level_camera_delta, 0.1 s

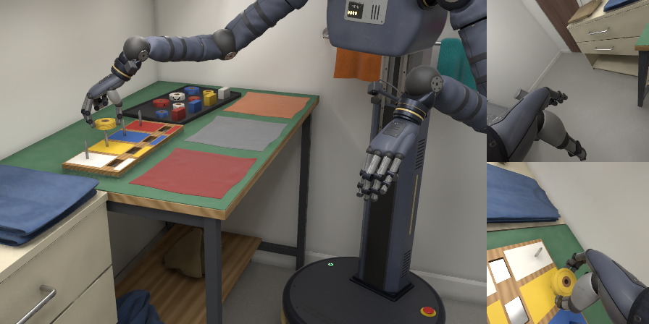R -387 499 1514, 1 100 0, -98 1 -19, 50, tips 15 12 124, 24 77 125, 6 77 125, -10 43 56, -22 42 51. L 280 483 1062, 0 100 0, 71 0 70, 96, tips 15 12 123, 21 -106 124, 4 -106 125, -13 -107 122, -28 -104 102. Base. Camera 596, 0 38 93, 100 0 0

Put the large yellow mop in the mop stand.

R500501500500500500485t501523496i499489498m500488496r500500500l500500500 L500500500
